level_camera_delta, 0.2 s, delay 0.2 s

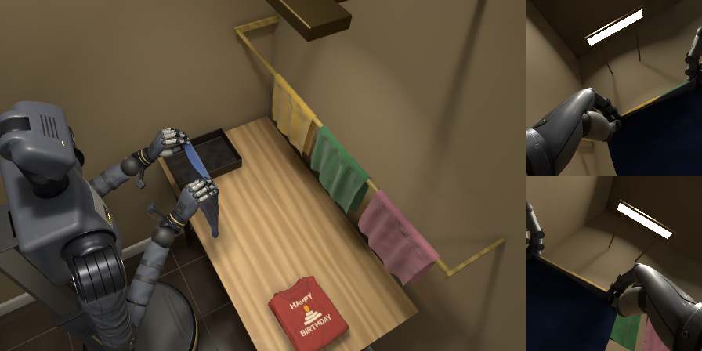R -131 1035 723, 73 10 68, 7 -100 7, 0, tips 15 45 122, 21 56 125, 5 56 124, -12 51 122, -27 53 109. L -222 1034 887, 96 10 26, -9 100 -3, 0, tips 15 -43 122, 20 -56 125, 4 -57 124, -13 -53 122, -28 -55 109. Base. Camera 2248, 3 81 59, 100 -4 0

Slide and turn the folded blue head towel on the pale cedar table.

R528524515489500512500t501509497i499491497m499499500r500500500l500500500 L528523515496500515500t500498499i500503499m500500500r500500500l500500500 B500500500
